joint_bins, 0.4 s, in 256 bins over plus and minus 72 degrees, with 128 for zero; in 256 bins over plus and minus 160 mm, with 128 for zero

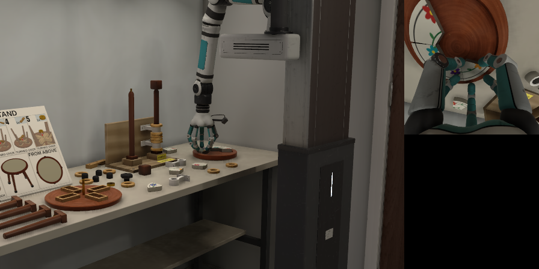R joints 10 74 94 0 12 -75, 529 -84 798, 1 0 -100, 43 90 0, 52, tips 0 -34 146, 33 -11 147, 20 28 147, -20 27 147, -33 -10 147. Torso joints 912. Camera -1083 1571 1260, 69 -70 -17, -71 -70 1

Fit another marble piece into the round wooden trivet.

128 125 131 128 129 128 85 128 128 128 128 128 128 128 128 128 128 128 128 128 128 128 128
